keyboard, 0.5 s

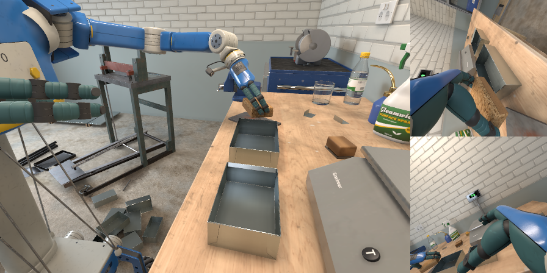R -160 71 240, 59 23 77, 81 -19 -56, 96, tips 15 -12 123, 21 106 124, 4 106 125. L 156 210 651, 54 84 1, -6 3 100, 96, tips 15 14 121, 21 -110 121, 5 -106 125. Camera 309, 0 44 90, 100 1 0

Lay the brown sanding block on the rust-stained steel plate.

L> d16 f28 w84 q16 x4
